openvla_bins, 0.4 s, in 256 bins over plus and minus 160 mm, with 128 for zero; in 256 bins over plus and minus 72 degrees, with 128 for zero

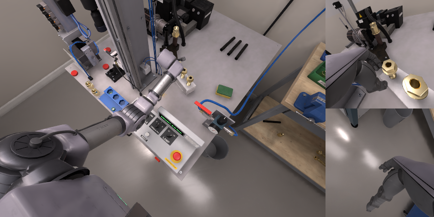R 221 796 808, -28 86 43, 51 -24 83, 96, tips 15 -12 123, 26 106 124, 5 106 125, -16 106 122, -40 102 103. L 63 -269 843, 25 33 91, 14 92 -37, 41, tips 15 -19 124, 23 -75 125, 5 -74 125, -11 -40 66, -27 -38 59. Base. Head 40 68. Camera 1635, 0 -37 -93

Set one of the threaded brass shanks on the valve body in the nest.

128 128 128 128 128 128 255 128 128 128 128 128 128 128 128 128 128 128 128 128 128 128 150 131 141 128 129 128 86 128 124 128 128 131 128 128 132 128 128 128 128 128 128 128 128 128 128 128 128
